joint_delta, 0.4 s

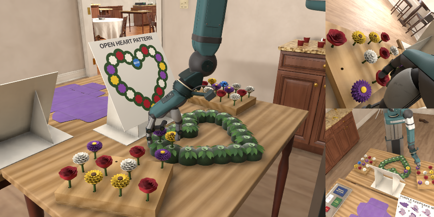R joints -18 77 96 -31 -1, 558 176 129, 0 -1 -100, 95 31 0, 43, tips 15 7 125, 15 86 126, 6 43 74. Torso joints 966. Camera 490 875 506, 9 -92 -38, -100 -9 -1

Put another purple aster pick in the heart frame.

R490513482503505501t500500500i500500500m500500500
